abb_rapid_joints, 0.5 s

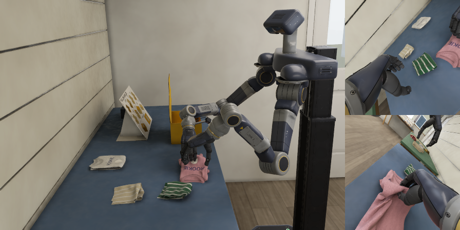R joints 12 52 -62 68 82 -65 -55, 493 89 66, 0 19 -98, -2 98 19, 6, tips 16 39 122, 21 60 125, 4 60 125, -13 57 122, -27 59 109. L joints 54 40 -20 98 45 -100 -27, 487 387 187, 8 -3 -100, -96 26 -9, 59, tips 15 -10 124, 21 -84 125, 4 -84 125, -12 -85 121, -28 -87 109. Torso joints 578. Base. Camera 534 1570 728, 3 -96 -29, -100 -2 -4
T_ROB_R: MoveAbsJ [12.2,51.8,-62.4,67.7,81.8,-64.5,-54.6], vmax, fine, tool0;
T_ROB_R: g_MoveTo 5.9;
T_ROB_R: Set_thumb [16.1,39.4,122.2];
T_ROB_R: Set_index [21.3,60.2,124.8];
T_ROB_R: Set_middle [4.4,60.3,124.6];
T_ROB_R: Set_ring [-12.7,57.0,121.8];
T_ROB_R: Set_little [-27.4,58.6,109.5];
T_ROB_L: MoveAbsJ [54.0,40.3,-20.2,98.4,44.8,-99.7,-27.0], vmax, fine, tool0;
T_ROB_L: g_MoveTo 59.3;
T_ROB_L: Set_thumb [15.1,-9.7,124.3];
T_ROB_L: Set_index [21.0,-83.8,125.3];
T_ROB_L: Set_middle [4.3,-84.2,125.1];
T_ROB_L: Set_ring [-12.3,-84.9,121.5];
T_ROB_L: Set_little [-27.7,-87.1,109.5];
Set_torso [577.6];
Set_base [0.0,0.0,0.0];

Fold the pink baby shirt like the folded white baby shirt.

T_ROB_R: MoveAbsJ [10.0,54.4,-62.0,68.3,80.9,-65.4,-50.4], vmax, fine, tool0;
T_ROB_R: g_MoveTo 0.0;
T_ROB_R: Set_thumb [16.6,45.4,120.1];
T_ROB_R: Set_index [20.5,56.2,122.8];
T_ROB_R: Set_middle [3.7,58.6,123.7];
T_ROB_R: Set_ring [-12.7,56.7,121.7];
T_ROB_R: Set_little [-27.3,58.5,109.5];
T_ROB_L: Set_thumb [15.3,-9.6,124.3];
T_ROB_L: Set_index [21.0,-83.3,125.4];
T_ROB_L: Set_middle [4.2,-84.0,125.0];
T_ROB_L: Set_ring [-12.3,-85.5,121.5];
T_ROB_L: Set_little [-27.7,-87.2,109.4];
